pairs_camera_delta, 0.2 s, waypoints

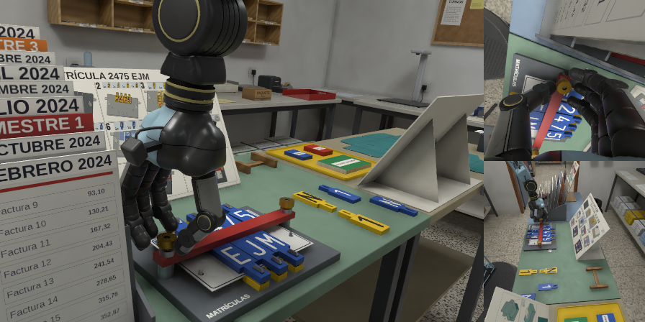R -100 97 519, -20 92 33, -86 -32 39, 32, tips 0 -27 175, 30 16 175, 0 28 179, -30 17 175. Base. Camera 335, 9 -95 -29

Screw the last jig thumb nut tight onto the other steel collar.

position x=+0 y=+0 z=+0 grip=+3 thumb thumb_x=+0 thumb_y=-3 thumb_z=+0 index index_x=+0 index_y=+10 index_z=+2 middle middle_x=+0 middle_y=-1 middle_z=-1 ring ring_x=+0 ring_y=+9 ring_z=+2 | base forward=+0 left=+0 turn_left=+0.0
